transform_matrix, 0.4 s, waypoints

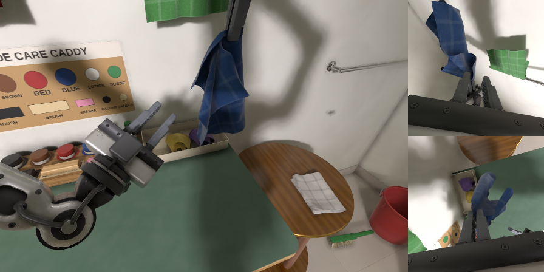R 517 -137 1200, 33 6 -94, -93 -15 -34, 4. L 447 6 1078, 71 -64 29, 43 72 55, 24. Base. Head -10 37. Camera 126 -15 1265, 79 -14 -60, -17 -99 0
right matrix: 0.160 -0.929 0.332 0.517 -0.987 -0.150 0.056 -0.137 -0.002 -0.337 -0.941 1.200; gripper: 0.004
left matrix: 0.558 0.432 0.708 0.447 0.262 0.718 -0.645 0.006 -0.787 0.545 0.288 1.078; gripper: 0.024
base: 0.000 0.000 0.000
head: -0.173 0.645

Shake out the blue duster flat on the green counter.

right matrix: 0.159 -0.930 0.332 0.517 -0.987 -0.148 0.057 -0.137 -0.004 -0.337 -0.941 1.201; gripper: 0.005
left matrix: 0.637 0.397 0.660 0.461 0.197 0.744 -0.638 -0.007 -0.745 0.537 0.396 1.073
head: -0.173 0.643
